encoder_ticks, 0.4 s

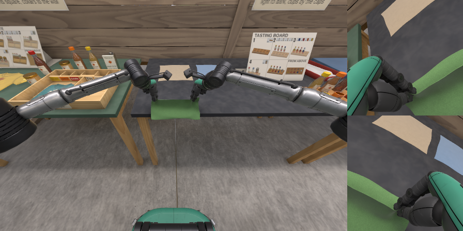R joints 90 42 -87 94 56 -59 64, 618 -102 75, 1 18 -98, 100 0 1, 0, tips 15 44 125, 25 47 125, 8 53 126, -11 43 56, -22 41 51. L joints 85 37 -79 93 49 -70 60, 617 98 77, 1 -5 -100, -100 1 -1, 0, tips 14 -43 125, 25 -47 125, 6 -48 125, -10 -43 56, -22 -42 51. Torso joints 219. Base. Head 0 38. Camera 153 0 448, 68 0 -73, 0 -100 0
3070,2525,1063,3121,2686,1377,2774,0,15,44,125,25,47,125,8,53,126,-11,43,56,-22,41,51,3013,2471,1147,3109,2606,1257,2733,0,14,-43,125,25,-47,125,6,-48,125,-10,-43,56,-22,-42,51,219,0,0,2048,2048,2481

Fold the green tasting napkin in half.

3061,2475,1068,3020,2764,1363,2707,1,19,75,109,18,32,117,4,36,116,-11,43,55,-21,41,52,3008,2425,1150,3010,2665,1256,2670,0,19,-75,109,18,-33,118,5,-34,117,-10,-42,56,-21,-41,51,219,0,0,2048,2049,2481
